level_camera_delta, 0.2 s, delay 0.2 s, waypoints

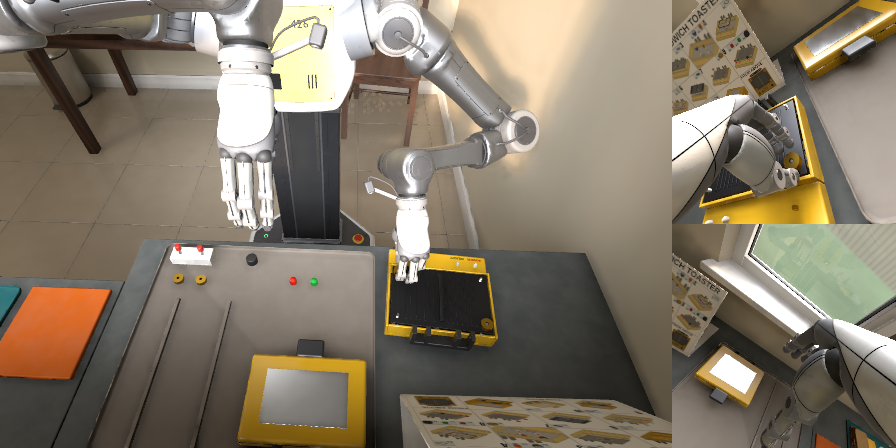R -96 393 392, 0 100 0, -4 0 -100, 104, tips 9 -10 133, 25 112 135, 7 113 135, -11 113 131. L 145 762 504, -1 100 0, -11 0 99, 28, tips 15 -28 134, 26 -72 136, 6 -72 135, -10 -43 69. Base. Camera 836, 0 77 64, 100 0 0

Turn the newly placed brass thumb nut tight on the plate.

R501500500500500500500 L499503501499461498499t500501500i500500500m500500500r500500502 B500500500
